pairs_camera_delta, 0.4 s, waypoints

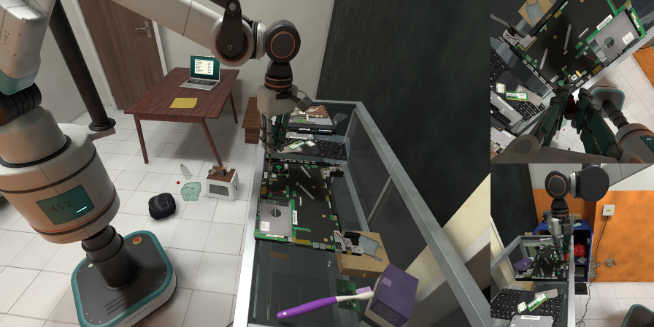R 76 -57 642, 0 78 62, -88 29 -37, 20. Camera 1462, 0 -78 -63

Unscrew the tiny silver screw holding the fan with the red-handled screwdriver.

position x=+1 y=+1 z=+1 rotation rx=-0.3 ry=-15.9 rz=-12.2 grip=-20
